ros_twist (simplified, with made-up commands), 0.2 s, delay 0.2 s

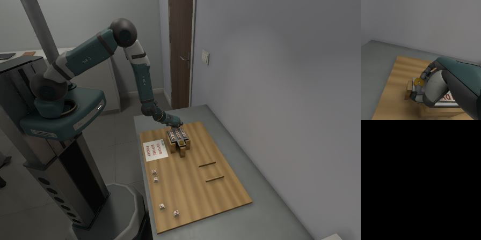R 456 312 99, -4 40 -91, 99 11 0, 11, tips 18 28 107, 18 64 108, 6 45 63. Base. Camera 667 -475 773, -17 77 -61, 98 22 1

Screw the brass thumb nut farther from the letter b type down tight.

twist: {linear: {x: 0.000, y: 0.000, z: 0.002}, angular: {x: 0.00, y: 0.00, z: 0.00}}
gripper: {position: 0.017}
thumb: {thumb_x: -0.005, thumb_y: -0.021, thumb_z: 0.000}
index: {index_x: -0.005, index_y: 0.020, index_z: 0.001}
middle: {middle_x: 0.000, middle_y: 0.000, middle_z: 0.000}
cmd_vel: {linear: {x: 0.000, y: 0.000}, angular: {z: 0.00}}
